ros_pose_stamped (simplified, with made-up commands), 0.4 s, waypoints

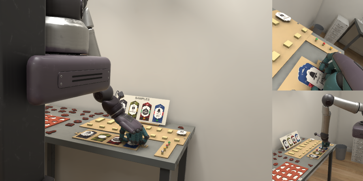R 473 -38 -3, 18 0 -98, 4 -100 0, 27, tips 17 17 106, 16 75 108, 6 44 74, -10 40 66, -21 39 59. Base. Camera -393 -373 348, 92 36 -15, 37 -93 6
pose: {position: {x: 0.4732, y: -0.0377, z: -0.0025}, orientation: {x: 0.996, y: 0.018, z: 0.091, w: 0.000}}
gripper: {position: 0.0270}
thumb: {thumb_x: 0.0170, thumb_y: 0.0173, thumb_z: 0.1064}
index: {index_x: 0.0163, index_y: 0.0751, index_z: 0.1078}
middle: {middle_x: 0.0061, middle_y: 0.0436, middle_z: 0.0740}
ring: {ring_x: -0.0098, ring_y: 0.0404, ring_z: 0.0658}
little: {little_x: -0.0213, little_y: 0.0387, little_z: 0.0593}
base: {forward: 0.0000, left: 0.0000, turn_left: 0.000}

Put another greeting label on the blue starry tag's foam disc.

pose: {position: {x: 0.4730, y: -0.0328, z: 0.0036}, orientation: {x: 0.998, y: 0.017, z: 0.062, w: -0.011}}
gripper: {position: 0.0261}
thumb: {thumb_x: 0.0161, thumb_y: 0.0184, thumb_z: 0.1065}
index: {index_x: 0.0158, index_y: 0.0755, index_z: 0.1079}
middle: {middle_x: 0.0061, middle_y: 0.0437, middle_z: 0.0735}
ring: {ring_x: -0.0098, ring_y: 0.0405, ring_z: 0.0652}
little: {little_x: -0.0210, little_y: 0.0387, little_z: 0.0593}
base: {forward: 0.0000, left: 0.0001, turn_left: 0.000}
